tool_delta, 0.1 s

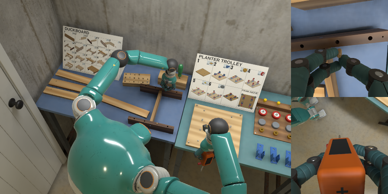R 253 1113 495, -1 100 -2, 96 2 27, 35, tips 0 -25 144, 12 27 146, -12 28 146. L 127 1378 1063, -5 100 7, 89 7 -44, 0, tips 0 7 145, 12 -10 146, -12 -4 145. Base. Camera 1483, -1 81 59, 100 1 0

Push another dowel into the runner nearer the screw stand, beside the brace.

R500500499500500500485t500534483i500469488m500468488 L504496502498502501500t500496498i500506498m500500499 B500500500
